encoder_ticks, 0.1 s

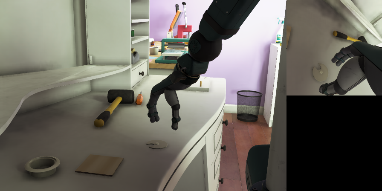R joints -53 15 128 1 0, 334 394 77, 0 0 -100, 60 80 0, 62, tips 15 8 124, 21 85 125, 4 86 125. Torso joints 482. Camera -440 272 351, 94 22 -25, 23 -97 0
1440,2215,3503,2056,2048,62,15,8,124,21,85,125,4,86,125,482

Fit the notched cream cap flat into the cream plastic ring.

1435,2294,3472,2006,2049,62,15,8,124,21,85,125,4,85,126,482
